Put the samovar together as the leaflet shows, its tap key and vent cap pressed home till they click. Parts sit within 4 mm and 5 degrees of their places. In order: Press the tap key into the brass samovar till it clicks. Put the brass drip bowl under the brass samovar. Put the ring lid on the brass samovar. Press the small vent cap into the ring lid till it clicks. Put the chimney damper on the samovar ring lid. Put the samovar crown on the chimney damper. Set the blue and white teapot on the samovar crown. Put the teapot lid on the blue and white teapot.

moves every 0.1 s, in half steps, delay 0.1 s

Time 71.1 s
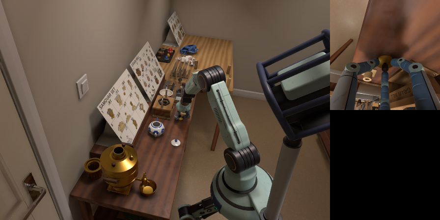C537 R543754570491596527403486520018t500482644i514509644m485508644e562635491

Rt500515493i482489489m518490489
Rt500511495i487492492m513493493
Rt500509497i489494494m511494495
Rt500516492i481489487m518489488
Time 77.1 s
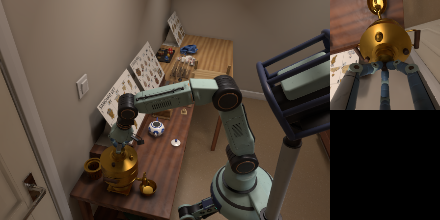C537 R464693436480597513416490446009t500487643i510506642m490506642e561616432

hold
Rt500516490i482487486m518489487
R500498500t500506497i493495496m507496496
Rt500499500i501500500m499500500
Rt500497500i502502500m498502500
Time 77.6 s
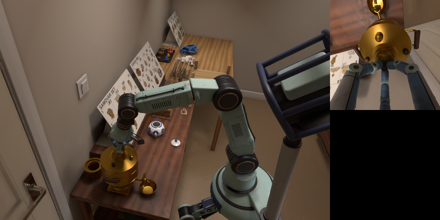C537 R464693436480597513416490446012t500484644i512507643m488507643e561616432

Rt500496500i504502500m496502500
Rt500491502i509505502m492505502
Ri510505503m490506503
Rt500494502m492504503
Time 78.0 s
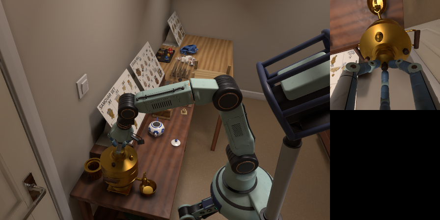C537 R464693436480597513416490446031t500476645i520512645m480512645e561616432

Rt500497501i504502502
Rt500498501m498501501
Ri501501501m499501501
hold
Rt500499500
hold
R500498500
R504480497
